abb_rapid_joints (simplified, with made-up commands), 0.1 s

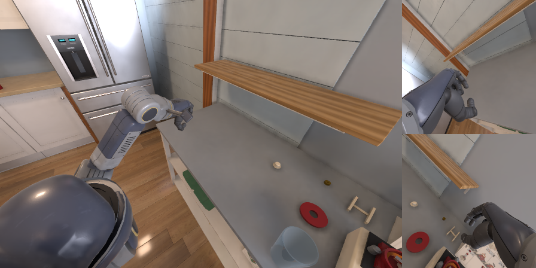R joints 67 64 -44 121 49 -94 27, 478 -320 338, 34 -3 -94, 94 -8 34, 26, tips 15 26 125, 24 68 126, 6 67 125, -10 40 66, -21 39 60. L joints 69 66 -47 121 50 -91 29, 481 318 334, 34 3 -94, -94 -8 -34, 15, tips 17 -25 106, 17 -68 108, 6 -44 74, -10 -40 66, -21 -39 59. Torso joints 603. Base. Head 30 39. Camera 107 42 655, 67 38 -64, 50 -87 0
T_ROB_R: MoveAbsJ [66.9,64.0,-43.8,121.1,49.2,-93.5,27.0], v10, fine, tool0;
T_ROB_R: g_MoveTo 26.4;
T_ROB_R: Set_thumb [15.0,26.0,124.8];
T_ROB_R: Set_index [23.9,67.6,125.7];
T_ROB_R: Set_middle [6.1,67.1,125.2];
T_ROB_R: Set_ring [-9.7,40.4,65.8];
T_ROB_R: Set_little [-21.0,38.6,59.8];
T_ROB_L: MoveAbsJ [68.7,65.7,-47.2,120.8,49.9,-91.0,28.7], v10, fine, tool0;
T_ROB_L: g_MoveTo 15.5;
T_ROB_L: Set_thumb [16.9,-25.4,106.2];
T_ROB_L: Set_index [17.1,-68.3,107.5];
T_ROB_L: Set_middle [6.4,-43.5,74.1];
T_ROB_L: Set_ring [-10.2,-40.0,66.2];
T_ROB_L: Set_little [-21.2,-39.5,59.2];
Set_torso [602.8];
Set_base [0.0,0.0,0.0];
Set_head [29.7,39.5];

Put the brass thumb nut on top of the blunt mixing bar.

T_ROB_R: MoveAbsJ [67.0,63.9,-43.7,121.2,49.2,-93.4,26.9], v400, fine, tool0;
T_ROB_R: g_MoveTo 26.5;
T_ROB_R: Set_thumb [14.9,25.8,125.4];
T_ROB_R: Set_index [24.2,68.4,125.8];
T_ROB_R: Set_middle [6.0,66.8,125.1];
T_ROB_R: Set_little [-20.8,38.6,59.9];
T_ROB_L: MoveAbsJ [68.6,65.8,-47.2,120.8,49.8,-91.1,28.8], v300, fine, tool0;
T_ROB_L: Set_thumb [16.8,-25.4,106.2];
T_ROB_L: Set_middle [6.4,-43.5,74.2];
T_ROB_L: Set_ring [-10.3,-40.4,66.1];
T_ROB_L: Set_little [-21.4,-39.5,58.5];
Set_base [0.9,-1.2,5.6];
